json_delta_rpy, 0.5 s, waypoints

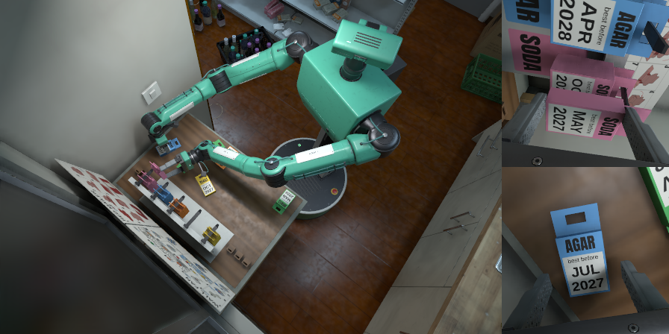R 748 -367 72, 0 0 -100, 2 100 0, 76. L 804 -183 173, 100 -2 -1, 1 0 100, 84. Base. Camera 745 407 1441, -20 -30 -93, -85 53 1

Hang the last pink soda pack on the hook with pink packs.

{"right": {"position": {"x": -0.1, "y": 0.3, "z": 0.1}}, "left": {"position": {"x": 12.9, "y": 4.3, "z": -1.5}, "rotation": {"roll": 0.0, "pitch": -0.4, "yaw": 0.5}, "grip": 0.74}}
